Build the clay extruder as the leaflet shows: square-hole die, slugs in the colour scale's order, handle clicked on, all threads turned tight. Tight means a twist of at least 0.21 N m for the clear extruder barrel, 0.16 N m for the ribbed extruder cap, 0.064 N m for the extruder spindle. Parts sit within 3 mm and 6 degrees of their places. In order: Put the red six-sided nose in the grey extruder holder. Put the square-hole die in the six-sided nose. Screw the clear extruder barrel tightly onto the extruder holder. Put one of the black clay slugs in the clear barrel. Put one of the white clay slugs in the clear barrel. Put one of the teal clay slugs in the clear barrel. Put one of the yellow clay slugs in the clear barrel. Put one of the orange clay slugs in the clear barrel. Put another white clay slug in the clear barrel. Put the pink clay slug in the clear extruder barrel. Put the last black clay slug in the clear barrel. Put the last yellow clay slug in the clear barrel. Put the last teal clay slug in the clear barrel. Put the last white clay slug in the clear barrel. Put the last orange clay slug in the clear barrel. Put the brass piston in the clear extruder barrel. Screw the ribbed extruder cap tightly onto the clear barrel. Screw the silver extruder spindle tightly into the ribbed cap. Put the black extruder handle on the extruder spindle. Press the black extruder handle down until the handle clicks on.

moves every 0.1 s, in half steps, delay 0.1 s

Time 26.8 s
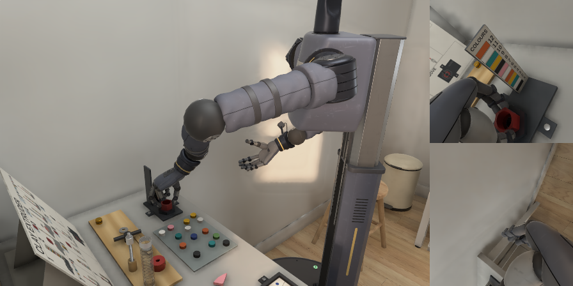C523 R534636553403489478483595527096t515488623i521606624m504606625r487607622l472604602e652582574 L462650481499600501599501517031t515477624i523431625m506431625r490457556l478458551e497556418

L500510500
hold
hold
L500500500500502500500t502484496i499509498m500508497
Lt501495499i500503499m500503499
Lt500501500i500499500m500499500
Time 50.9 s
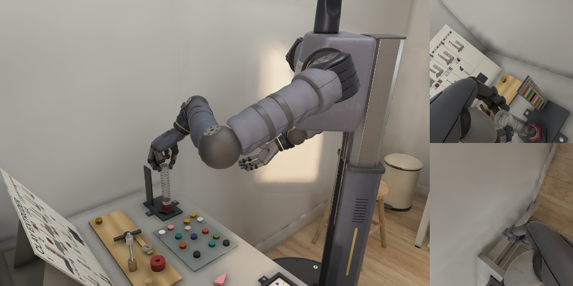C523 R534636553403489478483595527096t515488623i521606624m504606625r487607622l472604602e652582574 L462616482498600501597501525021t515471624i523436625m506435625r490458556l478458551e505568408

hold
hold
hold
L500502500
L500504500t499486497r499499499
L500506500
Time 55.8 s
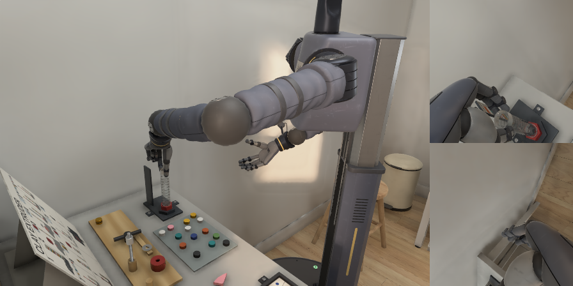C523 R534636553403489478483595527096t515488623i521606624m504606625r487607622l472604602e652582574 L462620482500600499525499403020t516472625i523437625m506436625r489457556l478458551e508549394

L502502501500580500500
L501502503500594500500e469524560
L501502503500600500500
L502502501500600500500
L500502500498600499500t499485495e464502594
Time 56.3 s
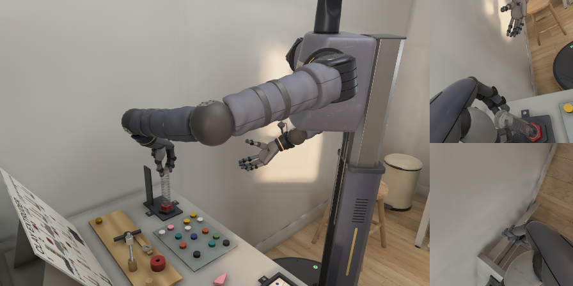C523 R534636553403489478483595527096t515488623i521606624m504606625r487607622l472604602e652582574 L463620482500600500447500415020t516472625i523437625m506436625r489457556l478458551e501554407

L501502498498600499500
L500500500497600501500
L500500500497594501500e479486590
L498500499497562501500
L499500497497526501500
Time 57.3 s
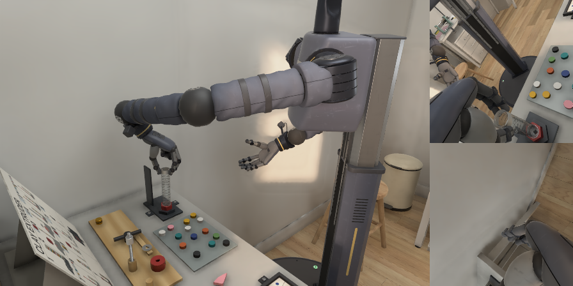C523 R534636553403489478483595527096t515488623i521606624m504606625r487607622l472604602e652582574 L463620481500600500400500491020t515471624i523437625m506436625r489457556l478458551e493553433

Lt500501500i500499500m500499500
Lt500502500i500498500m500498500
L500500500500496500500t500503500i500497500m500497500
L500500500500462500500t500504500i500496500m500496500
L500502500499420502500t500507500i500493500m500493500r500501502l500500502
L499500497499400502500t500505500i500494500r500502506l501502505e520504408
L499498497502396501500r500501505l500501503
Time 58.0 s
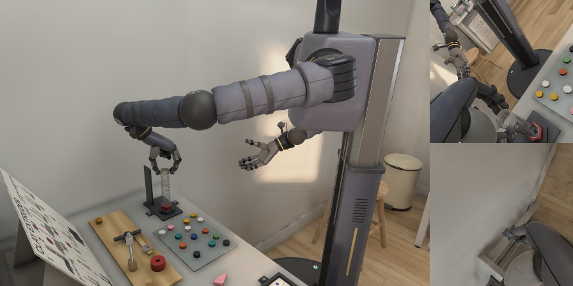C523 R534636554403489478483595527096t515488623i521606624m504606625r487607622l472604602e652582574 L463620482500600499407499463031t515477624i524431625m506430625r489457556l478458552e494554426

L500498500502396501500i500498500r501503505l501502505
L502500501502394501500r501502504l501501504e540494404
L499498502502394501500
L500498500502398501500r500500502e533466432
L500498500502412501500l500500501
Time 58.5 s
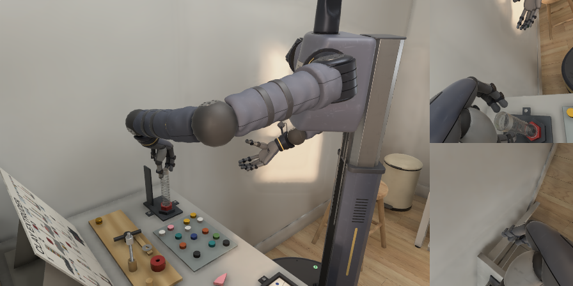C523 R534636553403489478483595527096t515488623i521606624m504606625r487607622l472604602e652582574 L462620482500600499478499403039t515480624i524427625m506426625r491461564l479461558e503553402

L500498500502430501500r499499501e514460471
L502500501502438501500
L501500503500440500500r500499501e505486489
L502500501501440498500e514526485
L500500500500438500500
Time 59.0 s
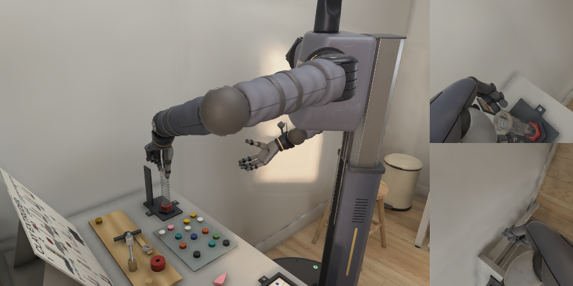C523 R534636553403488478483595527096t515488623i521606624m504606625r487607622l472604602e652582574 L462620482500600499544499410039t515480624i524427625m506426625r490460565l479461559e507544394

L498500499500436500500
L498500499500424500500
L497498501499412502500
L497498501501402503500
L498500499499398502500e470538561
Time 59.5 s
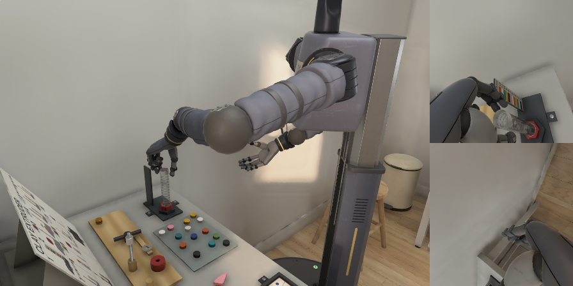C523 R534636553403489478483595527096t515488623i521606624m504606625r487607622l472604602e652582574 L462620481501600499590499456039t515480624i524427625m506426625r490460566l479461559e508554395

L498502499500396500500
L500500500498398499500e467534586
L502500501498430499500
L502500501497472501500
L501502498498494499500
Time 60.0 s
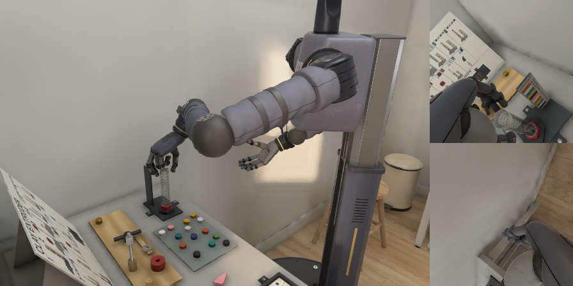C523 R534636554403489478483595527096t515488623i521606624m504606625r487607622l472604602e652582574 L462620482500600501592500540039t515480624i524427625m506426625r490460566l479461559e501563412

hold
hold
L498500499
L496500498
L497500496
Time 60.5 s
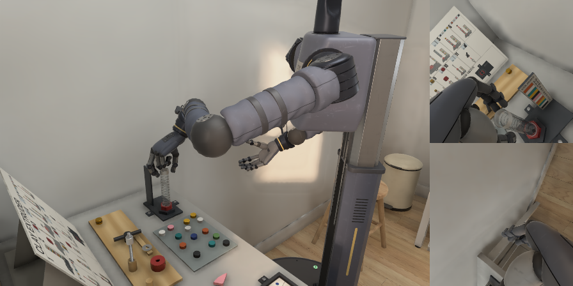C523 R534636553403489478483595527096t515488623i521606624m504606625r487607622l472604602e652582574 L462620481500600500591500542039t515480624i524427625m506426625r490460566l479461559e501563413

hold
hold
hold
Lt500495500i500504500m501505500
hold
Lt500495500i500504500m500505500
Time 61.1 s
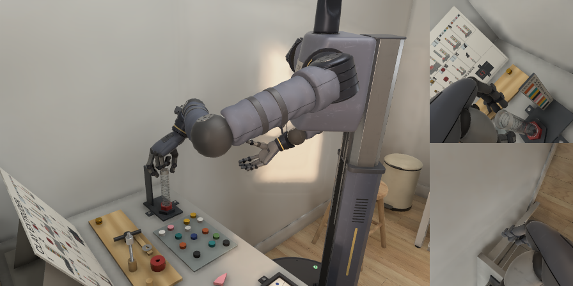C523 R534636553403489478483595527096t515488623i521606624m504606625r487607622l472604602e652582574 L462620481500600500591500542035t515478624i524428625m506429625r490460566l479461559e501563413

Lt500496500i500504500m500505500
Lt500496500i500504500m500505500
Lt500496500i500504500m500505500
Lt500496500i500504500m500505500
Lt500501500i500504500m500500499
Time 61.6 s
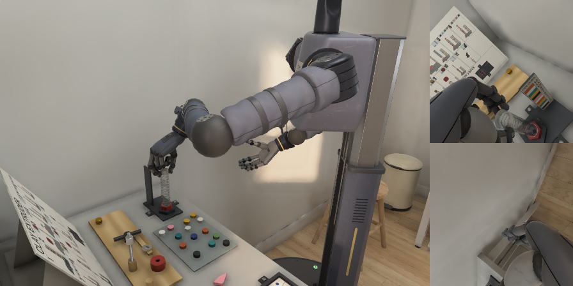C523 R534636553403489478483595527096t515488623i521606624m504606625r487607622l472604602e652582574 L462620481500600500591500542024t515473625i524434625m506435626r490460566l479461559e501563413

Li500502500m500499499
Lt500493499m500503499
Lt501486497i499503499m500506499r500500497l500500498
Lt501489497i500502499m500505499l501500497
L500500500500516500500t500490497i499504498m499506498
L498500499500556500500r500500497l501499497e514478453
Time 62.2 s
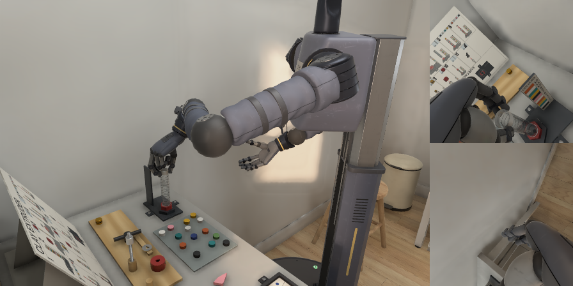C523 R534636553403489478483595527096t515488623i521606624m504606625r487607622l472604602e652582574 L462620481500600500591500541022t516472624i524435625m507436626r490460563l479461557e501563413

L500500500500588500500t500490498i499505499
L501500498500602500500t500488497m500506498r500500497l500500498e533466423
L502500501501604498500t500487497i499506499m500507498r500500497l500500498
L502500501503598499500t500486496m500507497l500500498e525458448
L500500500503592499500r500499497l500499498e511446468
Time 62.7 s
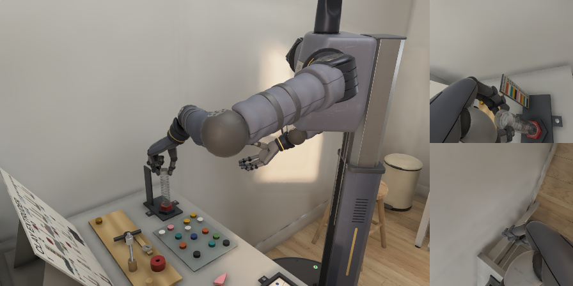C523 R534636553403489478483595527096t515488623i521606624m504606625r487607622l472604602e652582574 L462620481501600499592499461021t516472624i523436625m506436625r491460559l479460554e507556397

L500500500502580501500l500499498
L500500500502568501500t499486496
L500500500501562498500t499488497i500505499r499499499
L498500499500560500500t498490498i500504499m501506498l500499499
L500500500500560500500t498491498r499499499
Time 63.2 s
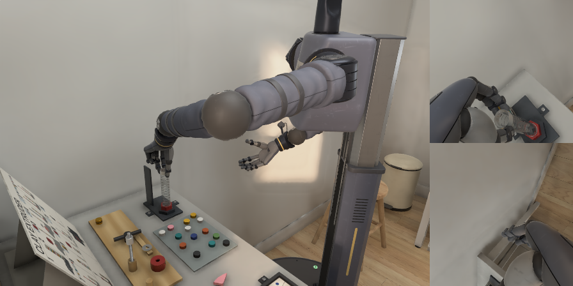C523 R534636553403489478483595527096t515488623i521606624m504606625r487607622l472604602e652582574 L462620481501600499547499412021t516472624i524436625m505437625r490459557l478459552e508546393

L500500500500562500500r500499499e490514517
L502500501500566500500m500505498
L502500501500578500500
L502500501501588498500
L499500502501596498500t499488497m500506498r500499500e466520570
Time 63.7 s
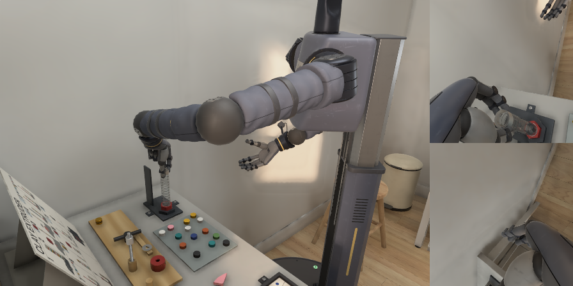C523 R534636553403489478483595527096t515488623i521606624m504606625r487607622l472604602e652582574 L462620481500600499485499401021t515472625i524436625m506436625r490458556l478458551e505550399

L499500502500602500500t500487496i499505498m500507497
L502500501500604500500t500486496i499506498m500508497e460500596
L503500499500604500500
L501500498499606502500
L501500498497600501500
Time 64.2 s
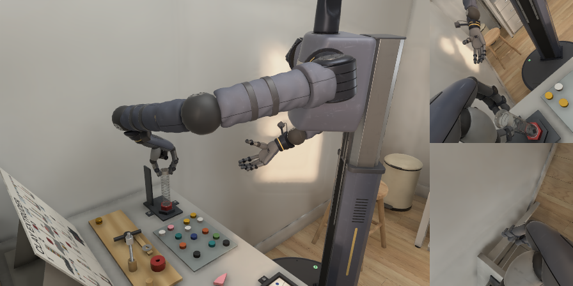C523 R534636553403489478483595527096t515488623i521606624m504606625r487607622l472604602e652582574 L462620481500600501411501454021t515472624i524436625m507436625r490457556l478458551e496553421

L500498500497566501500
L498498499497526501500
Lt500488497i499504499m500507497
Lt499491498i499503499m500506498
L501500498
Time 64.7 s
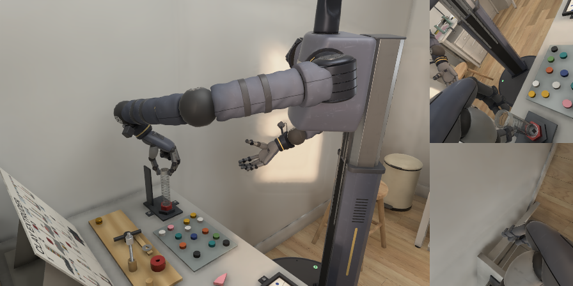C523 R534636553403489478483595527096t515488623i521606624m504606625r487607622l472604602e652582574 L462620481500600500400500491021t515472624i524436625m507436625r490457556l478458551e493553434

hold
Lt500494499i499502500m500503499
L500500500500502500500t500499500i500501500m500501500
Lt500501500i500499500m500499500
L500500500500500500500t500502500i500497500m500497500
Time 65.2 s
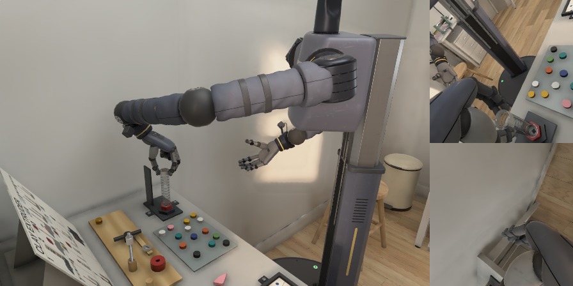C523 R534636553403489478483595527096t515488623i521606624m504606625r487607622l472604602e652582574 L462620481500600500400500492023t516473625i524435625m507436626r490457556l478458551e493553434

L500500500500480500500t500503500i500496500m500496500e501494485
L500500500500440500500t500506500i500493500m500492500r500501502l500501501
L499500497500408500500r500503503l500502504
L501500498502396501500i500496500r500502506l501503504e523504402
L500500500502394501500i500498500r500500504l501501505
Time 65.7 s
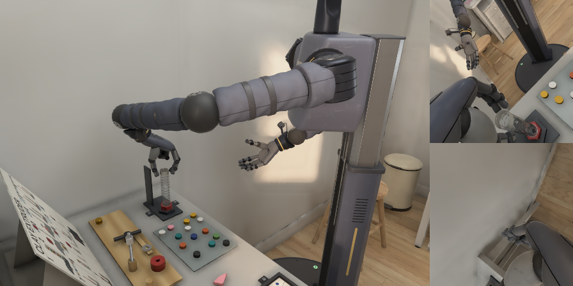C523 R534636554403489478483595527096t515488623i521606624m504606625r487607622l472604602e652582574 L462620481500600499415500447037t515479625i524428625m507427626r490459558l478460553e495554424

L499498502502396501500r500500503
L499498502500396500500r500500502l500500503e542486409
L500498500500394500500r500500502
L500498500502404501500r500500502l500500502e530454439
L500498500504424502500r500500502
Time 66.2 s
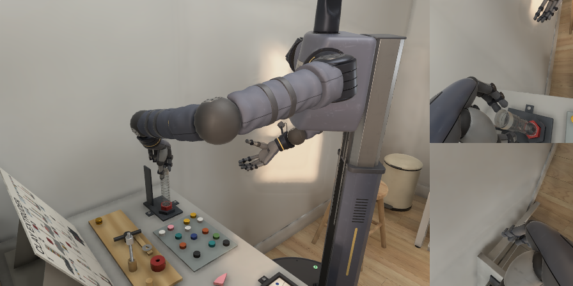C523 R534636553403489478483595527096t515488623i521606624m504606625r487607622l472604602e652582574 L462620481501600498496498400039t515480625i524427625m507427626r490459563l478461558e504551400

L499498502502440501500
L501500503500444500500r500500502
L502500501500446500500r500501501
L502500501500446500500e506504492
L500500500500446500500e514542485
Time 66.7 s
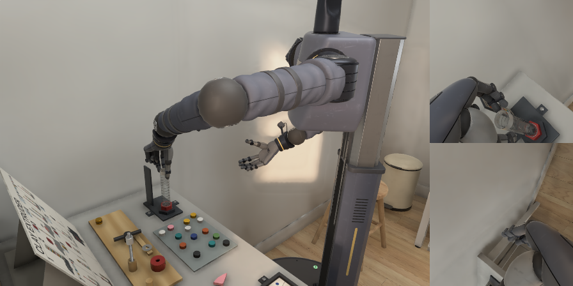C523 R534636553403489478483595527096t515488623i521606624m504606625r487607622l472604602e652582574 L462620481500600499549499413039t515480625i524427625m507427626r490460566l478461559e506540395

L498500499500444500500e517564488
L496500498500432500500
L496500498499418502500
L497498501499408502500
L499500502499400502500
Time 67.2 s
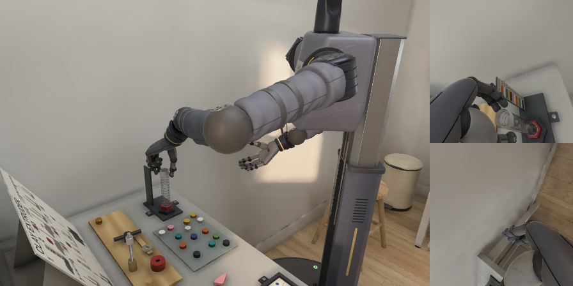C523 R534636553403489478483595527096t515488623i521606624m504606625r487607622l472604602e652581573 L462620481501600500592499460039t515480625i524427625m507427626r490460566l478461559e508553394

L499500502499396502500e466534570
L498500499500396500500
L500500500498418499500
L502500501498460499500
hold
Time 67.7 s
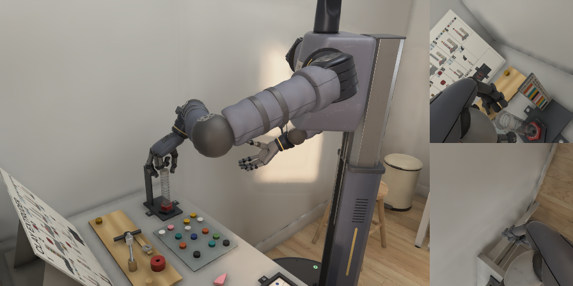C523 R534636554403489478483595527096t515488623i521606624m504606625r487607622l472604602e652582574 L462620481500600501591500541039t515480625i524427625m507427626r490460566l478461559e502563411

L501500498
L501500498498500499500
hold
hold
Lt500494500i500504500m500506500
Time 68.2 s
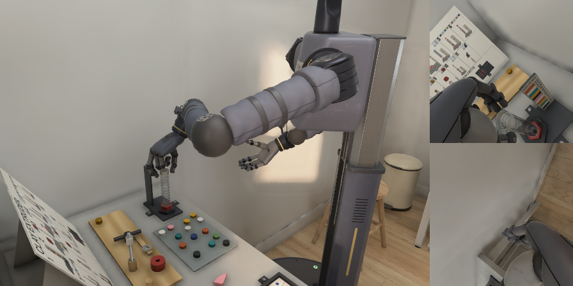C523 R534636553403489478483595527096t515488623i521606624m504606625r487607622l472604602e652582574 L462620481500600500591500542039t515480625i524427625m507427626r490460566l478461559e501563412

L500500500
Lt500494500i500504500
Lt500494499i500504500m500506499
Lt499495500i500504501m500506500
Lt499495500i500504500
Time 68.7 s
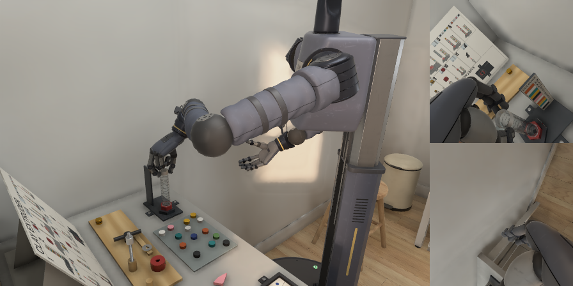C523 R534636553403489478483595527096t515488623i521606624m504606625r487607622l472604602e652582574 L462620481500600500591500542025t516473624i524432625m507434625r490460566l478461559e501563413

Lt500501500i500505500m500499500
Lt501497499i500503499m499502499
Lt501491497i499505499m499504498r500500499l501500499
Lt502484496i499506498m499507498r500500497l501500497
L500500500500524500500t501488497i499505498m500504498e502484481
L500500500500564500500m500504499r500500497
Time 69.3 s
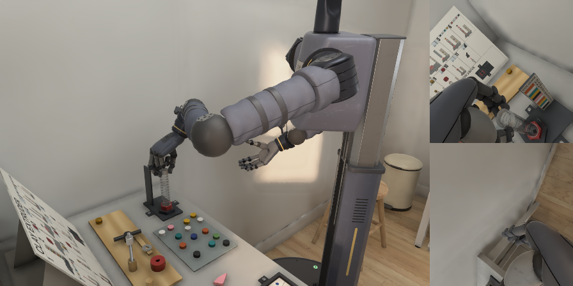C523 R534636553403489478483595527096t515488623i521606624m504606625r487607622l472604602e652582574 L462620481500600500591500542021t515472624i524435626m506437625r490460565l479461558e501563412

L500500500500594500500i499507498r500500497l500500498
L502500501502604501500t500489497m500504499l500500498e534468425
L502500501503602499500t501487496i499508498m500505498r500500497l500499498
L502500501501596498500t501486496i498509498r500500497l500499498e520454454
L502500501500588500500l500499498
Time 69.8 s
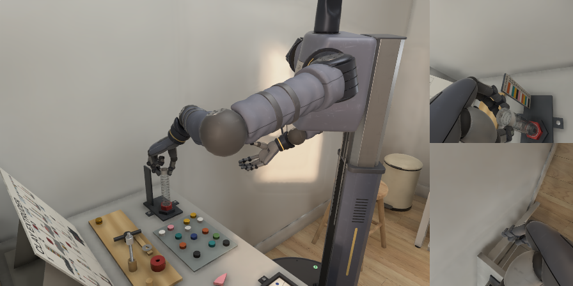C523 R534636553403489478483595527096t515488623i521606624m504606625r487607622l472604602e652582574 L462620481500600499594499465020t515471624i524434625m506438625r491460560l479460554e507555396

L502500501502576501500m500505498r500499498l500499498e502456487
L500500500503566499500l500499498
L498500499501560498500
L498500499500558500500t500486496r499499499
L500500500500560500500
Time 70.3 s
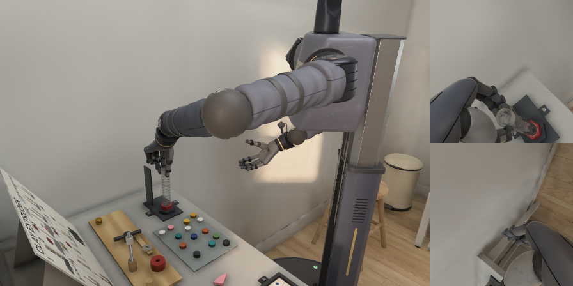C523 R534636553403489478483595527096t515488623i521606624m504606625r487607622l472604602e652582574 L462620481500600499551499414020t516471624i523434626m506438625r491459557l478459552e508544393

L502500501500560500500e490516517
L502500501500564500500r500499499
L502500501500576500500
L502500501501588498500
L502500501501596498500e467522568
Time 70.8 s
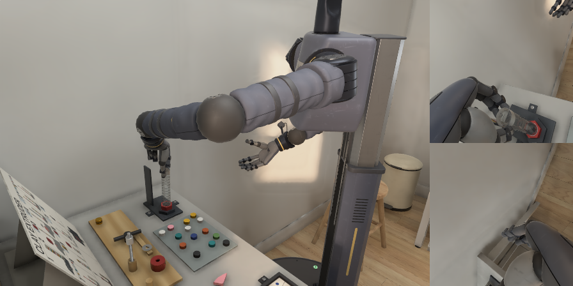C523 R534636553403489478483595527096t515488623i521606624m504606625r487607622l472604602e652582574 L462620481500600499493499400020t515471624i523434626m506438625r490458556l478458551e505550399

L502500501500602500500
L500500500499604502500
L500502500500604500500e467498600
L501502498498604499500
L501500498497600501500
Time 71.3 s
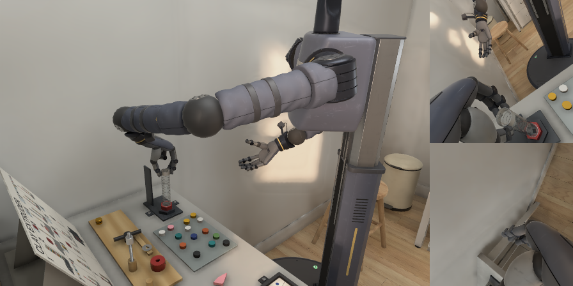C523 R534636553403489478483595527096t515488623i521606624m504606625r487607622l472604602e652582574 L462620481500600501416501446020t515471624i523434626m506438625r490458556l478458551e496553421

L500500500497566501500
L499500497497526501500
hold
hold
L500500500
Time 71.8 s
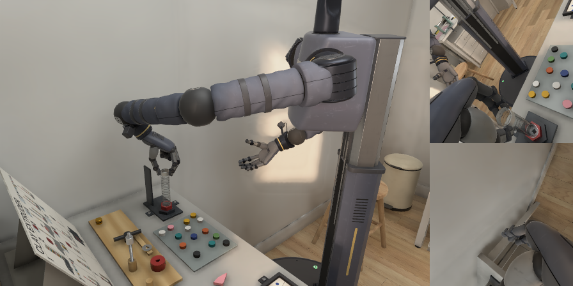C523 R534636553403489478483595527096t515488623i521606624m504606625r487607622l472604602e652582574 L462620481501600500400501491020t515471624i523434626m506438625r490458556l478458551e493553434

hold
hold
L499500502
hold
hold
hold
